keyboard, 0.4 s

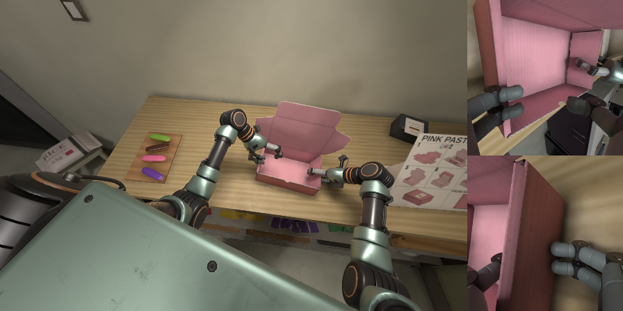R 348 676 362, -40 80 44, 87 48 -8, 23, tips 0 -26 130, 12 14 129, -12 14 129. L 149 593 389, 64 74 -19, 71 -67 -23, 47, tips 0 33 129, 12 -32 131, -12 -32 131. Base. Camera 697, 0 82 57, 100 0 0

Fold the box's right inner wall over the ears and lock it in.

R> x19 thumb 0 5 -1 index 0 -3 -1 middle 0 -3 -1 L> z15
